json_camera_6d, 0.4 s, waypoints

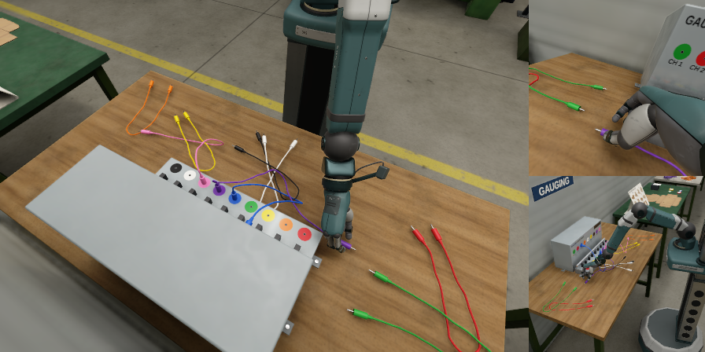R 192 157 606, 40 70 59, -56 69 -45, 11, tips 15 28 124, 15 65 125, 6 43 74. Camera 1447, -1 -55 -83
{"arm": {"position": [0.192, 0.157, 0.606], "rotation": [0.728, 0.147, -0.669, -0.558, 0.695, -0.454], "gripper": 0.011, "thumb": [0.015, 0.028, 0.124], "index": [0.015, 0.065, 0.125], "middle": [0.006, 0.043, 0.074]}}

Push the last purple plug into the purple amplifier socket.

{"arm": {"position": [0.195, 0.165, 0.624], "rotation": [0.729, 0.144, -0.669, -0.555, 0.697, -0.454], "gripper": 0.011, "thumb": [0.015, 0.029, 0.124], "index": [0.015, 0.065, 0.125], "middle": [0.006, 0.043, 0.074]}}
